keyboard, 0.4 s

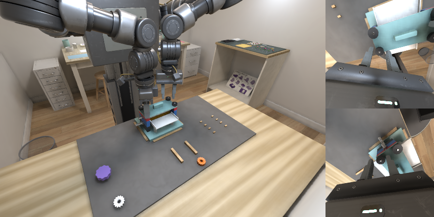R -60 367 473, 0 100 0, -15 0 99, 36. L 31 365 593, 0 100 1, -100 0 -4, 36. Base. Camera 497, 1 59 80, 100 -1 0

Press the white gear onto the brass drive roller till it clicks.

R> a7 r11 s33 q23 j3 z16 L> a1 r16 s5 k1 q21 j9 x36
